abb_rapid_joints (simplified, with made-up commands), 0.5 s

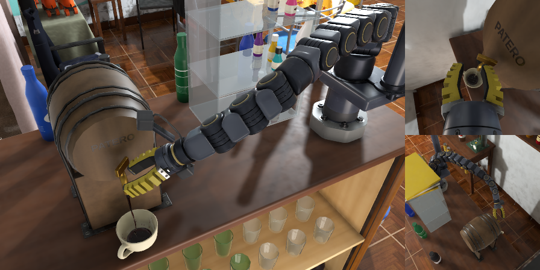R joints -51 24 18 7 -66 15 -105, 664 154 234, 75 -36 -56, -43 -90 0, 34. Camera 740 589 688, -33 -69 -65, -90 44 -1
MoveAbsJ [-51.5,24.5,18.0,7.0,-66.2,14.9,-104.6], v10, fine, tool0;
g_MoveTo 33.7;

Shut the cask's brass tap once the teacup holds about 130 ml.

MoveAbsJ [-42.8,26.7,10.9,4.3,-56.0,16.9,-109.6], v80, fine, tool0;
g_MoveTo 32.0;
